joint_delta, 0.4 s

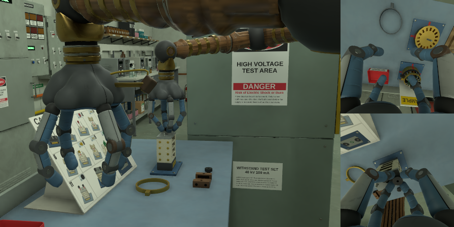R joints 39 86 -96 92 85 -84 -164, 731 -179 996, 0 0 -100, -79 -62 0, 27, tips 0 -22 179, 24 0 179, 0 24 179, -23 0 179. L joints 87 84 -86 113 86 -96 4, 539 541 1079, 0 0 -100, -93 37 0, 99, tips 0 59 179, 60 0 179, 0 -59 179, -59 0 179. Torso joints 389. Camera 154 1022 1274, 42 -89 -17, -91 -42 -2

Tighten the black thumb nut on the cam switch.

R503497506503496496729480t500512493i479499489m500481489r519500489 L500501502500502499500501t500500500i500500500m500500500r500500500 T498
